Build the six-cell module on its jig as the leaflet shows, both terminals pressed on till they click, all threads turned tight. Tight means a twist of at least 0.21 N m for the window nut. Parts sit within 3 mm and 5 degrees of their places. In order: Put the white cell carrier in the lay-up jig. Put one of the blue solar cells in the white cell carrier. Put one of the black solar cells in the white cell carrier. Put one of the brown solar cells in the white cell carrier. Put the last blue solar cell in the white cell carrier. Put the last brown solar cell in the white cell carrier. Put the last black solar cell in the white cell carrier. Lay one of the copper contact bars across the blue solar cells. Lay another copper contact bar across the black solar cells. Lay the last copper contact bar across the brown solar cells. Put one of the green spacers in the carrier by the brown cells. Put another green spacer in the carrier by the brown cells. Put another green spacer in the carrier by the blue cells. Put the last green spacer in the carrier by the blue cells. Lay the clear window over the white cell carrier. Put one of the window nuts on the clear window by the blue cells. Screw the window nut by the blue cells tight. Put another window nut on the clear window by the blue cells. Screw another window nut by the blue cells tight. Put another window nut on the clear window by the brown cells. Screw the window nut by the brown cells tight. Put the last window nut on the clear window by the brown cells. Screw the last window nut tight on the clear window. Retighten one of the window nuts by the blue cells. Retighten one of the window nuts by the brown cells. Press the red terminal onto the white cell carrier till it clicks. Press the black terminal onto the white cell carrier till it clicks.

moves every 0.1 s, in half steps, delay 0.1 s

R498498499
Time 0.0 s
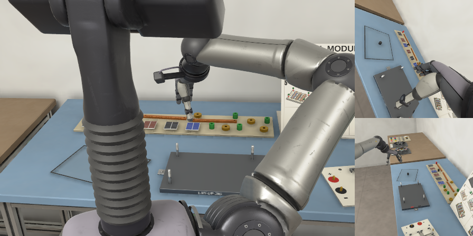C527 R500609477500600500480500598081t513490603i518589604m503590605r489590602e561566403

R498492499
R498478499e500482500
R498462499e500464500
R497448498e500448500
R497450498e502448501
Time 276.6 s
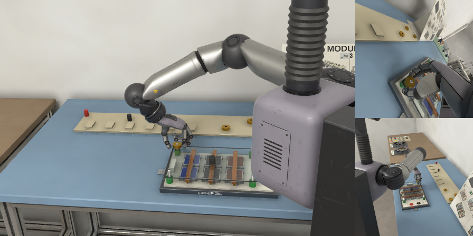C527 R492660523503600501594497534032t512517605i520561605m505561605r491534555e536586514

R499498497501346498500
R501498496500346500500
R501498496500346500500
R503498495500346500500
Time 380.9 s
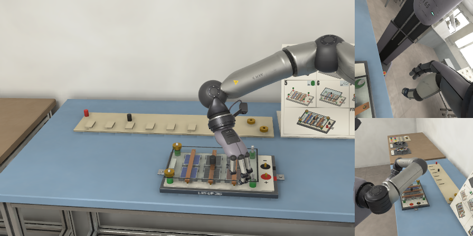C527 R529648462502600497538496408034t512516604i520562605m505562605r492534555e587586495

R511498547500468500500
R521498585500444500500
R526498613502426501500
R531500634502410501500
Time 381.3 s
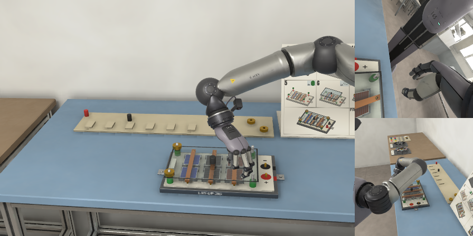C527 R532648472502600497559497419034t512516604i520562605m505562605r492534555e586587494

R536500644502402501500e481498489
R537500650501398498500e482476480
R538496653501398498500e483460479
R539496654503396499500e488452482
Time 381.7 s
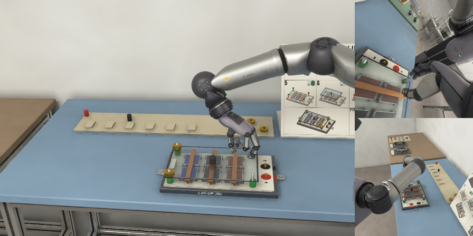C527 R537648495502600498591497460034t512516604i520562605m505562605r492534555e583585492

R538494655503396499500e502456490
R540494657503396499500
R540494657503396499500
R540496657502396501500
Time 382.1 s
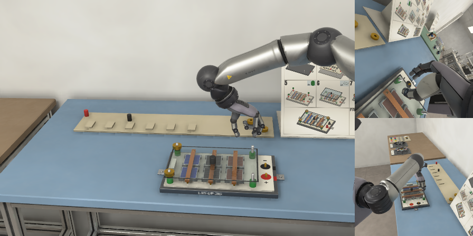C527 R544648523502600500598498520034t512516604i520562605m505562605r492534555e585579492

R538496655502396501500
R538496655502396501500
R538498655503394499500
R538498655503394499500
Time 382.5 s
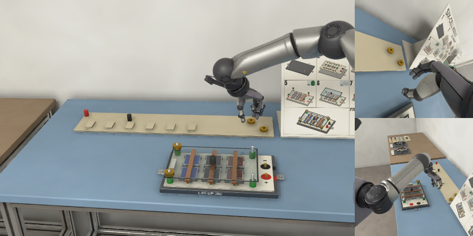C527 R549648544501600500578499563034t512516604i520562605m505562605r492534555e594577496

R538502653503396499500
R534520640502404501500
R531544621502418501500
R521564582502444501500
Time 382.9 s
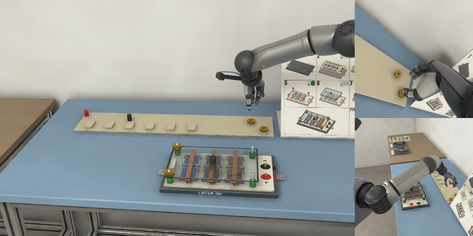C527 R555650567501600500536499593034t512516604i520562605m505562605r492534555e604581501

R511570547502468501500
R503554517
hold
hold
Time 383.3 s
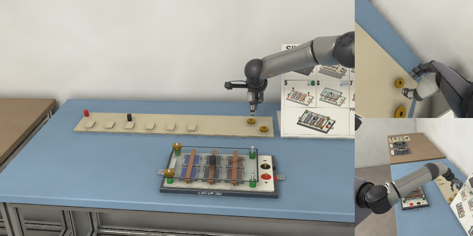C527 R556660573501600501523499597034t512516604i520562605m505562605r492534555e604587503

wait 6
R499496497
hold
hold
hold
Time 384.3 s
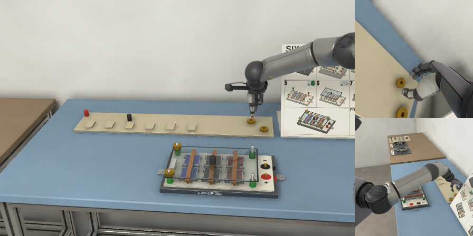C527 R556660573500600501523499597034t512516604i520562605m505562605r492534555e605588503

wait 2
R496508499503500499500
R494522501
R493536503
R494542501
R496538499
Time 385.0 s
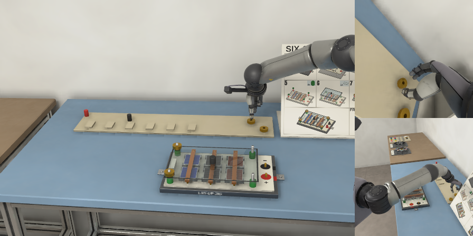C527 R556664573501600502523498597034t512516604i520562605m505562605r492534555e602591502

R498528499
R499516497
hold
hold
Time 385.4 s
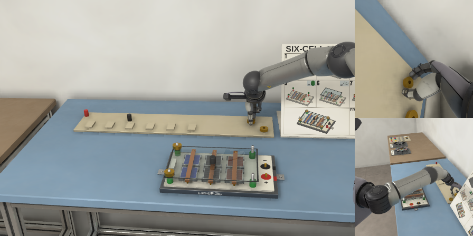C527 R555668573501600502523498597034t512516604i520562605m505562605r492534555e601594502

hold
hold
Rt500504501i500495500m500495500
hold
Rt500504500i500495500m500495500
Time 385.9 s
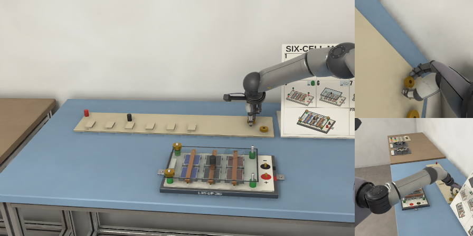C527 R555669573501600502523498597030t512518605i520560605m505560605r492534555e601594502

Rt500505500i500495500m500495500
Rt500505500i500495500m500495500
Rt500501500i500499500m500499500
Rt501505499i499498499m500498499
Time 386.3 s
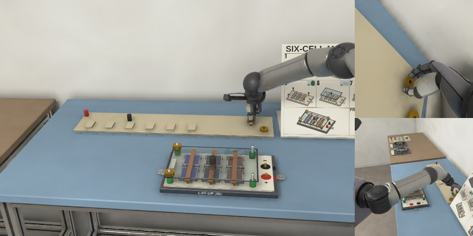C527 R555669573501600502523498597023t512520605i520556606m505555606r492534555e601594502

Rt501509497i499496498m500496498r500500498
Rt501512496i499494498m500495497
Rt501511497m500495498r500500498
Rt501511497i499493498m500495498r500500498
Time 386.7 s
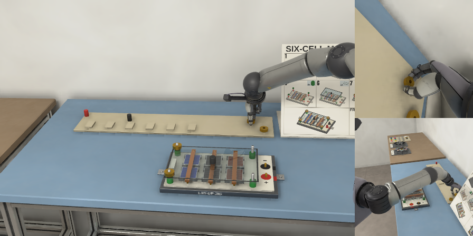C527 R555669573501600502523498597021t513522604i520556605m505555605r492534553e601594502

Ri499493499r500500498
Rr500500498
hold
Rr500500498
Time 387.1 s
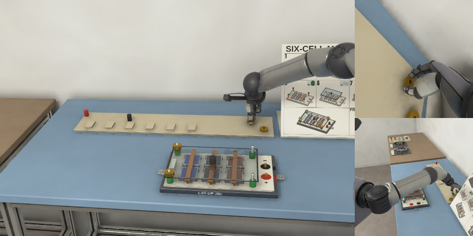C527 R555669573501600502523498597021t513522604i520555606m505555605r492534551e601594502

hold
hold
R499474497t500511498r500501498
R499448497500498500500
R497408486500492500500
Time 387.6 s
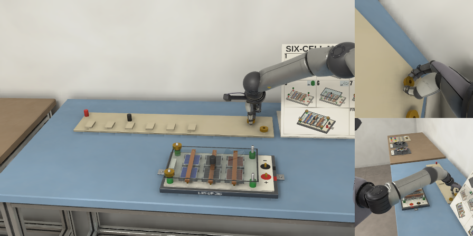C527 R555666573501600502522498597021t512522604i520555606m505555605r492535548e602592502

R497384466500482500500r500501498
R492390427500462500500
R488416384500440500500
R483450349500422500500
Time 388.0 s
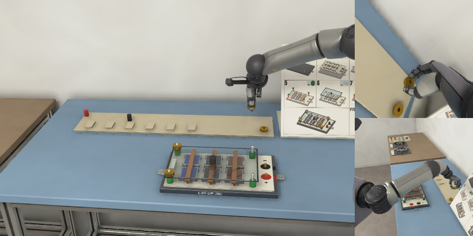C527 R554650565500600503507497600021t512522604i520555606m505555605r492536547e612578502

R480476333500412500500
R478490324498408499500
R478498322498408499500
R478498324497410501500
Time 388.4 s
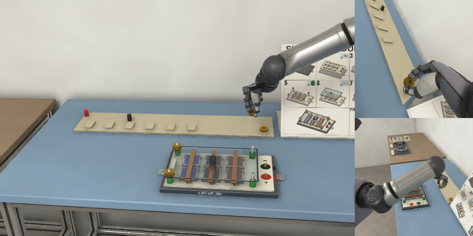C527 R550647536499600503455497589021t512522604i520555606m505555605r492536547e626570500

R480500335497414501500
R484508365497428501500
R487516399498446499500
R492516438498466499500
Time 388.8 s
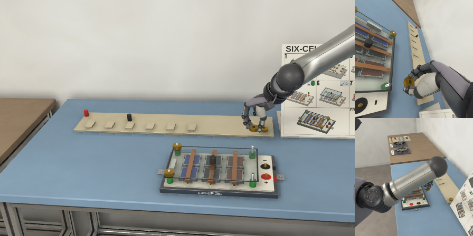C527 R548648518498600502427498568021t512522604i520555606m505555605r492536547e632568499

hold
R497504486
hold
hold
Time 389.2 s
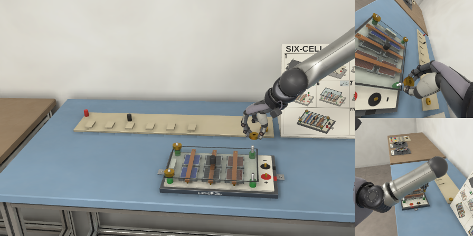C527 R548650514499600501422498563021t512522604i520555606m505555605r492536547e632568499

hold
hold
hold
Rt502511497m500496499
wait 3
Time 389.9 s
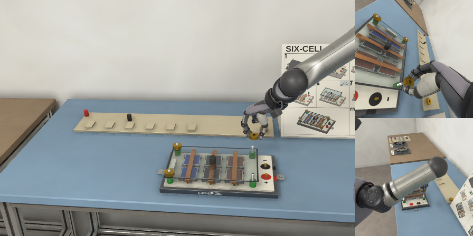C527 R548650514499600501422498563021t513522604i520555606m505555605r492536547e632568499

hold
hold
R498500499
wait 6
R498508499499500502500
R497518501
R499528502498500503500
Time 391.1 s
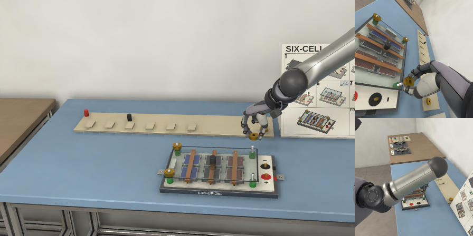C527 R547650514498600501422498563021t513522604i520555606m505555605r492536547e632569500

R498530503497500505500
R499522502
R497512501
hold
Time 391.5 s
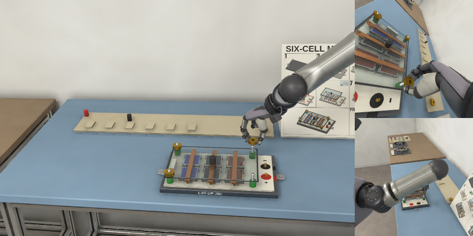C527 R547655515496600499422498563021t513522604i520555606m505555605r492536547e631572501

R499502497
R499504497
R499508497
R499514497
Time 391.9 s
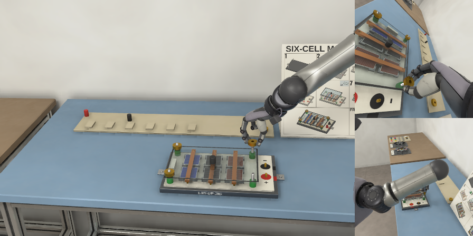C527 R547656514496600499422498563021t513522604i520555606m505555605r492536547e631572501

R499516497
R499518497
R499514497
R499510497
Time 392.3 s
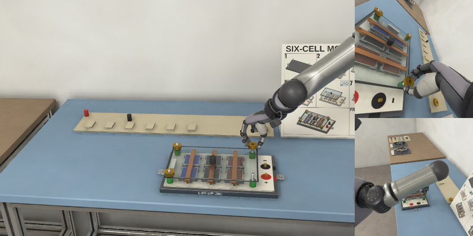C527 R547658514496600499422498563021t513522604i520555606m505555605r492536547e630574502

hold
hold
hold
R499500497500516500500t501513496i499491497m500494498
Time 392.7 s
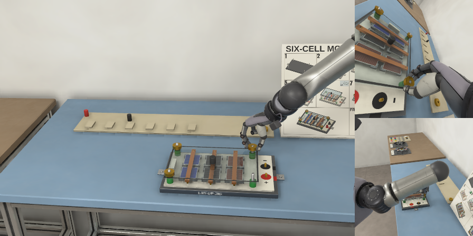C527 R547659514496600499422497563021t513522604i520555606m505555605r492536547e630574502

R499500497500538500500t501519494i499488496m500491497e489514505
R499500497500576500500t502520494
R499500497500610500500
R499500497501636498500m499491497
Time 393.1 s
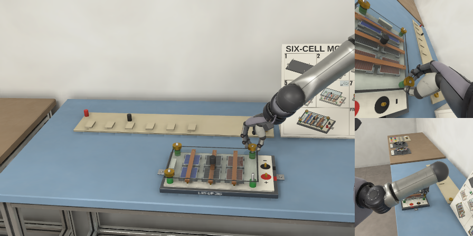C527 R547659514496600500445498584019t511523604i521554605m506555605r492536547e626576503

R498500496501648498500
R498500496501654498500e373518487
R498500496503654499500t504521493
R498500496501654498500
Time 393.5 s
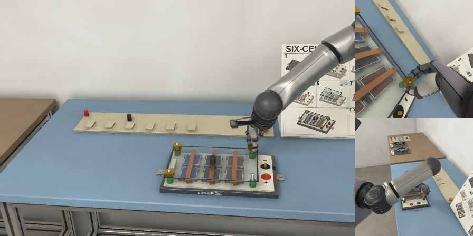C527 R547659514497600502522498598019t511522604i521554605m505554605r492536547e607578501

R498500496501654498500
R498500496501654498500
R499500497501656498500
R498500499498656499500t506521493e437548478
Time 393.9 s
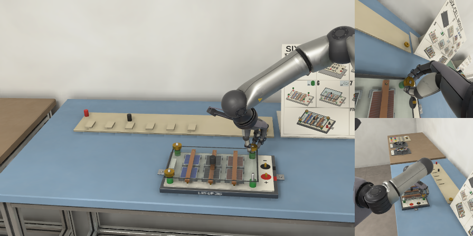C527 R547659514500600504587498550019t511523604i521554605m505554605r492536547e594584498

R497500498498656499500
R498500499500654500500
R498500499500654500500
R500500500500654500500
